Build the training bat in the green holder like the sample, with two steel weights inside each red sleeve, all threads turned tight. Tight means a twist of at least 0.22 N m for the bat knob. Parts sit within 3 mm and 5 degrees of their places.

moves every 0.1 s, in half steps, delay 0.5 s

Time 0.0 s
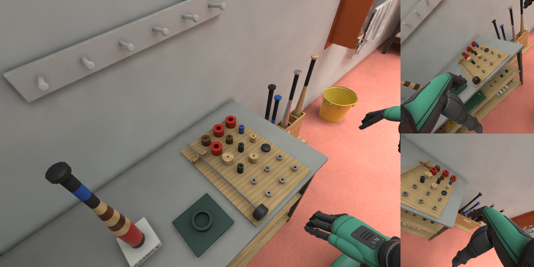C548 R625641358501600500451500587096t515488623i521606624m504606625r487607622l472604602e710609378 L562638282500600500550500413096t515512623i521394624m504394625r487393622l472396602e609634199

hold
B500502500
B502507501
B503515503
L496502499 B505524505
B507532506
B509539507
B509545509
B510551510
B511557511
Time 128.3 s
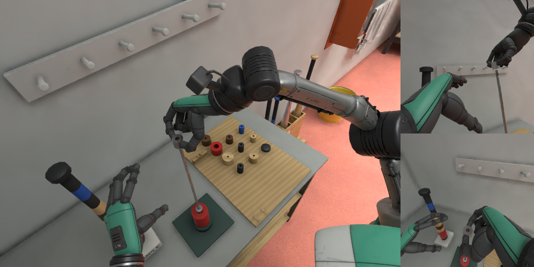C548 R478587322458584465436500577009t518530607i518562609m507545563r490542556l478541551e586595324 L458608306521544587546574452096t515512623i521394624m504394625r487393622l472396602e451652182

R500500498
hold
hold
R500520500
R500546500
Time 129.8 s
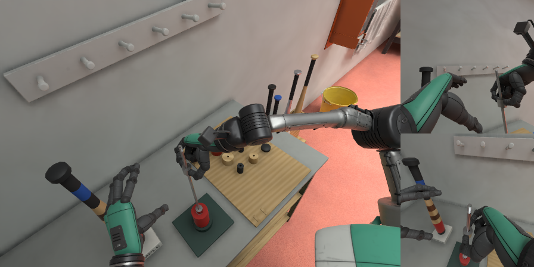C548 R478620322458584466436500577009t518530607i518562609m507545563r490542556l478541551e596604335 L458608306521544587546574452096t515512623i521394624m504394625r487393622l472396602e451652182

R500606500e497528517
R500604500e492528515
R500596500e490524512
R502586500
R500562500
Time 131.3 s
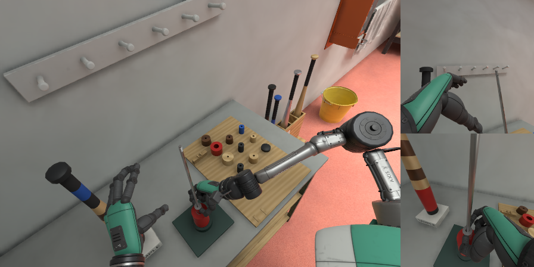C548 R478673323458584466436500577009t518529607i519562609m507545563r490543556l478541551e595618343 L458608306521544587546574452096t515512623i521394624m504394625r487393622l472396602e451652182

Rt498468504i500530500m500499507r500498507l501499504
Rt499482499m499500505l501497505
Rt499493499i501504499r500499503l501499505
Rt499497499m500501501r500500502
Rl500500502
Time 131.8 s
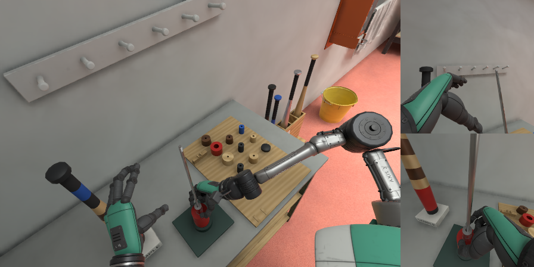C548 R478674323458584465436500577046t517507624i515592626m507543570r490542559l478541553e595618343 L458608306520544587546574452096t515512623i521394624m504394625r487393622l472396602e451652182

Rt500503501i500499500r500500501
R512494508t500509501i500494502
R528486524i500491501
R548480547500502500500i500491501
R564478568500506500500t499505500i499495500e582506507
R561488585500516500500t500503500e576508504
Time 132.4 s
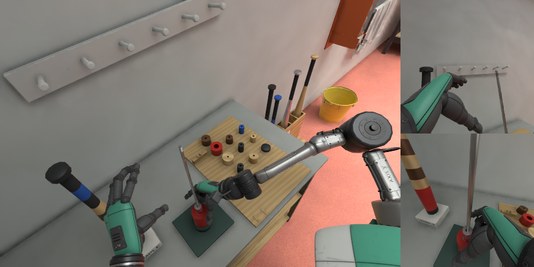C548 R478673323458584465436500577071t515488623i516606624m506544574r490541566l478539559e595618343 L458608306520544587546574452096t515512623i521394624m504394625r487393622l472396602e451652182

R544506596500526500500t500508501i500493501m500500499r500500499l501501499e549510502
R525524599500534500500t500501500i500498500m499500500r500500499l501500500
R513532599500538500500t500505500i500496500m500500499
R510534598500540498500t500498500i500502500m500500501r500500501
R508534598500542500500i500502500
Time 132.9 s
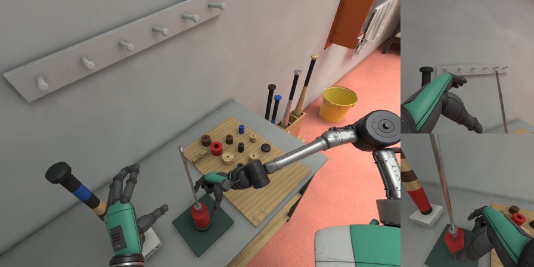C548 R488669334457584467439500579055t515499624i515595625m506544574r490540566l478539560e610619345 L458608306521544587546574452096t515512623i521394624m504394625r487393622l472396602e451652182

R508534598502542500500t500497500
R508534598502540500500
R508534598502540500500e472510505
R508534598500540500500e464510504
R509532600500538500500e464512504
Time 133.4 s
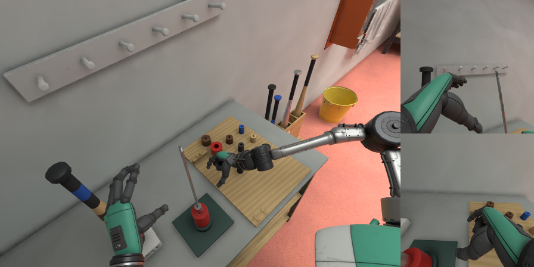C548 R494676359449584481466501594050t515503625i515592626m506544574r490540566l479539560e611623346 L458608306520544587546574452096t515512623i521394624m504394625r487393622l472396602e451652182

R509534604500532500500
R508526594502522500500
R507520576
R504510548500504500500
R502504524
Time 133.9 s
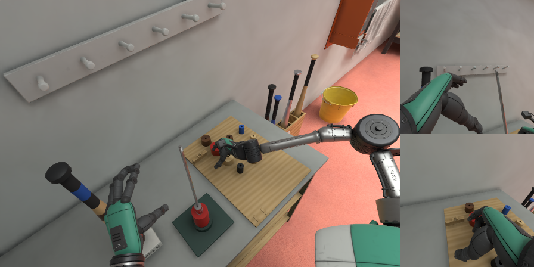C548 R496685386445584500501501600052t515501625i515593626m506544575r490540566l479539560e604627348 L458608306520544587546574452096t515512623i521394624m504394625r487393622l472396602e451652182

R501500508
hold
hold
hold
hold
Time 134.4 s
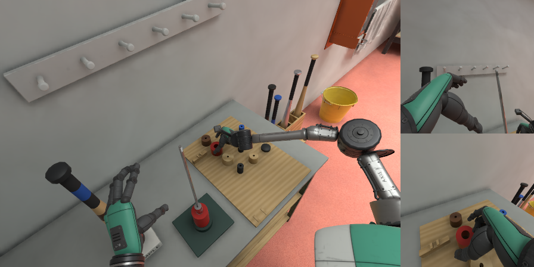C548 R498690405446584507514501599052t515501625i515593626m506544575r490540566l479539560e599631349 L458608306520544587546574452096t515512623i521394624m504394625r487393622l472396602e451652182

R500514498t500502500i500498500
R501528496t500504500i500496500
R501536496
R502530498t500504500i500497500
R502524498t500504500i500496500
R502518500
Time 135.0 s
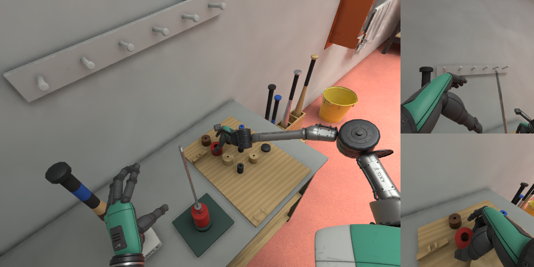C548 R498691405446584508514500599051t515501625i515592626m506544575r490540566l479539560e599632349 L458608306520544587546574452096t515512623i521394624m504394625r487393622l472396602e451652182

Rt500503500i500496500
R500502500t500503500i500496500
Rt500503500i500496500
Rt500503500i500496500
Rt500503500i500496500
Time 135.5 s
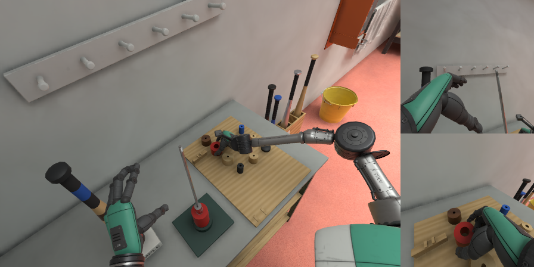C548 R498699405446584508514500599042t515507625i515586626m506544575r490540566l479539560e598635349 L458608306520544587546574452096t515512623i521394624m504394625r487393622l472396602e451652182

Rt500503500i500495500
Rt500503500i500500499
Rt500502500i500497500m500500499
Rt501509499i501490499m500500497r500500498l500501498
Rt501515498i502483498r500500497l500500497
